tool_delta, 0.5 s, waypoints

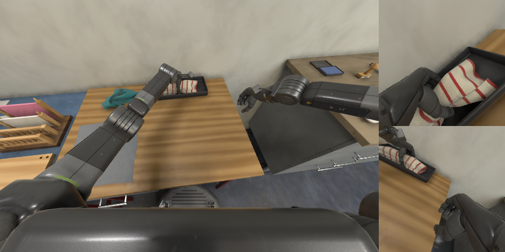R 253 460 407, -21 98 -2, -9 0 100, 33, tips 15 23 124, 21 71 126, 4 71 126, -13 71 121, -28 72 109. L -62 532 638, 7 99 13, -6 14 -99, 49, tips 16 -2 125, 20 -68 125, 4 -64 126, -13 -61 122, -28 -86 110. Base. Head 0 54. Camera 1358, 0 84 54, 100 0 0

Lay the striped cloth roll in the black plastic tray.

R500500500500500500499t500500500i500500500m500500500r500500500l500500500 L500503500500500500523t499500500i500476500m500472499r500471500l501495499 B500500500
